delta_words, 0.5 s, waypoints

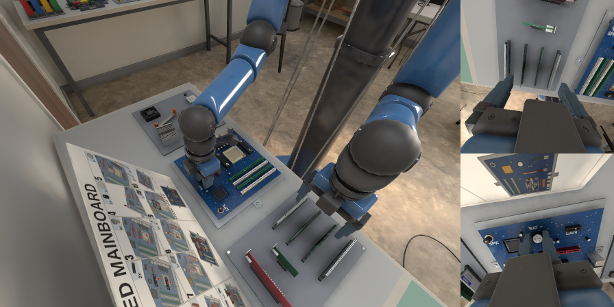R -60 524 315, 0 100 0, -62 0 78, 23. L 211 430 179, 0 100 0, -62 0 78, 94. Base. Camera 556, 2 78 62, 100 -3 0

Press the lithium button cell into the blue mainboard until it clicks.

R up 7 away 1 close 16 L right 0 B500500500
